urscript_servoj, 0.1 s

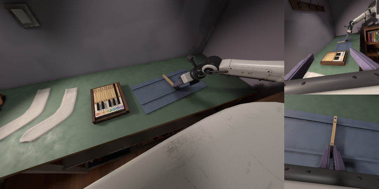R joints 71 94 -90 116 -113 46 31, 449 -458 50, 50 0 -87, 0 -100 0, 10. L joints 4 51 26 92 -50 92 -72, 420 336 261, 30 -95 -12, -95 -28 -13, 128. Torso joints 339. Base. Head -27 50. Camera 139 -35 503, 57 -29 -77, -45 -89 0
servoj([1.2459, 1.6387, -1.5651, 2.0218, -1.9680, 0.8063, 0.5477]) # right
rq_move(235) # right
servoj([0.0757, 0.8884, 0.4603, 1.5996, -0.8685, 1.6093, -1.2630]) # left
rq_move(0) # left
set_torso([0.339])
set_base([0.000, 0.000, 0.0000])
set_head([-0.4714, 0.8730])

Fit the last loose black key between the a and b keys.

servoj([1.2534, 1.6449, -1.5529, 2.0286, -1.9544, 0.8232, 0.5393]) # right
rq_move(255) # right
set_base([0.000, 0.000, -0.0001])
set_head([-0.4697, 0.8726])
